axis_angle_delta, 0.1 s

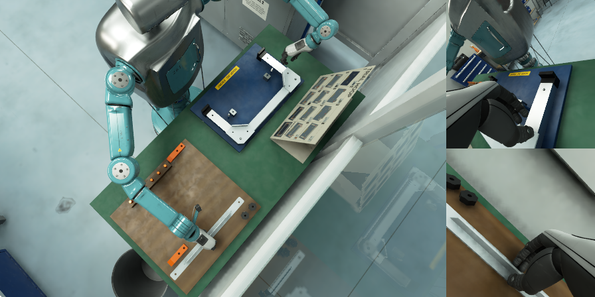R 618 -532 30, 0 0 -100, 99 -15 0, 15, tips 15 32 125, 21 62 126, 4 62 125. L 487 338 105, 0 -1 -100, 67 74 -1, 17, tips 15 -31 125, 22 -63 126, 4 -62 125. Base. Camera 606 -402 1201, -12 19 -97, 83 55 0

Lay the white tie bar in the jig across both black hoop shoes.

right position: 0.0 0.0 0.0; gripper: 0.6; thumb: 0.0 0.5 0.0; index: 0.0 -0.6 0.0; middle: 0.0 -0.3 0.0
left position: 0.0 0.0 0.0; gripper: 1.7; thumb: 0.0 0.0 0.0; index: 0.0 0.0 0.0; middle: 0.0 0.0 0.0
base: 0.0 0.0 0.0
